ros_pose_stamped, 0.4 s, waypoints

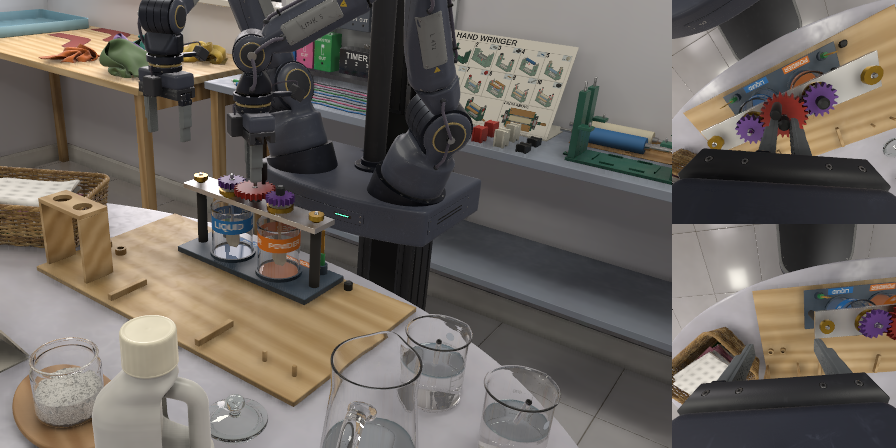R 382 -232 972, 0 0 -100, 1 100 0, 85. L 382 -4 938, 0 1 -100, 51 86 0, 16. Base. Camera 1292 821 1385, -75 -52 -41, -59 81 5
right_pose: {position: {x: 0.3820, y: -0.2319, z: 0.9719}, orientation: {x: 0.003, y: 1.000, z: 0.001, w: 0.000}}
right_gripper: {position: 0.0848}
left_pose: {position: {x: 0.3824, y: -0.0040, z: 0.9376}, orientation: {x: -0.263, y: -0.965, z: -0.002, w: 0.002}}
left_gripper: {position: 0.0160}
base: {forward: 0.0000, left: 0.0000, turn_left: 0.000}

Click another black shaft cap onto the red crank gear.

right_pose: {position: {x: 0.3816, y: -0.2323, z: 0.9717}, orientation: {x: -0.001, y: 1.000, z: 0.000, w: 0.001}}
left_pose: {position: {x: 0.3824, y: -0.0040, z: 0.9296}, orientation: {x: -0.259, y: -0.966, z: -0.002, w: 0.001}}
left_gripper: {position: 0.0001}
base: {forward: -0.0002, left: -0.0001, turn_left: 0.000}
